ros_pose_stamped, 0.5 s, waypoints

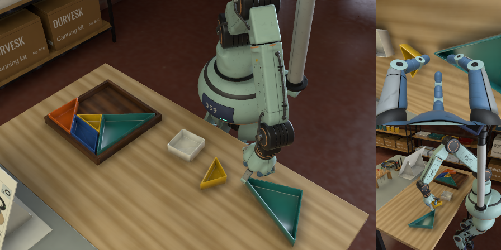R 270 289 88, -14 -28 -95, 42 85 -32, 40, tips 0 -29 146, 24 14 147, -24 14 147. Base. Camera 1063 696 1130, -55 -46 -70, -64 77 1
pose: {position: {x: 0.2696, y: 0.2886, z: 0.0884}, orientation: {x: -0.227, y: -0.961, z: 0.156, w: 0.038}}
gripper: {position: 0.0404}
thumb: {thumb_x: 0.0000, thumb_y: -0.0285, thumb_z: 0.1462}
index: {index_x: 0.0241, index_y: 0.0141, index_z: 0.1465}
middle: {middle_x: -0.0242, middle_y: 0.0142, middle_z: 0.1465}
base: {forward: 0.0000, left: 0.0000, turn_left: 0.000}

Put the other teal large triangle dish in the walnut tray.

pose: {position: {x: 0.2463, y: 0.4214, z: 0.0870}, orientation: {x: 0.101, y: -0.978, z: 0.182, w: -0.018}}
gripper: {position: 0.0405}
thumb: {thumb_x: 0.0000, thumb_y: -0.0289, thumb_z: 0.1463}
index: {index_x: 0.0243, index_y: 0.0141, index_z: 0.1465}
middle: {middle_x: -0.0243, middle_y: 0.0142, middle_z: 0.1465}
